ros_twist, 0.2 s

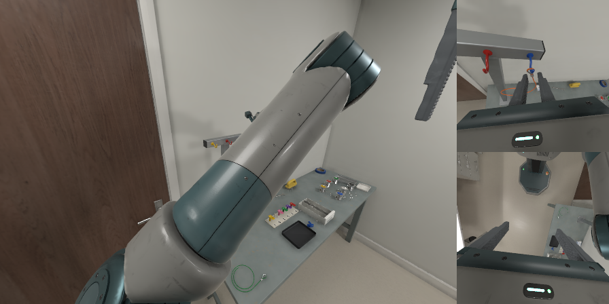R 442 36 1625, 0 0 -100, 0 100 0, 128. L 628 677 1375, 28 70 -65, 93 -4 36, 26. Camera 108 79 1646, 52 77 -35, 83 -56 0

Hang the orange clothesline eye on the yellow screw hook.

right_twist: {linear: {x: 0.002, y: 0.001, z: 0.000}, angular: {x: 0.00, y: 0.00, z: 0.00}}
right_gripper: {position: 0.128}
left_twist: {linear: {x: 0.002, y: 0.001, z: -0.001}, angular: {x: 0.00, y: 0.00, z: 0.00}}
left_gripper: {position: 0.026}
